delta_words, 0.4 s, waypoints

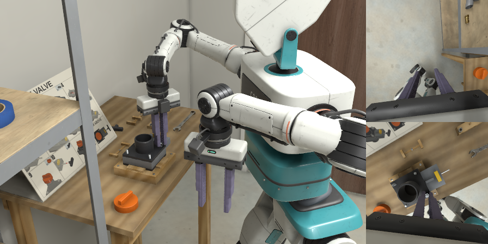R -88 716 1244, 0 100 0, 86 0 52, 12. L 59 636 816, 0 100 0, -93 0 37, 50. Base. Camera 804, -1 46 89, 100 2 0

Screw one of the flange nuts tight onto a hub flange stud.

R right 0 cw 53 close 12 L right 0 B500500500
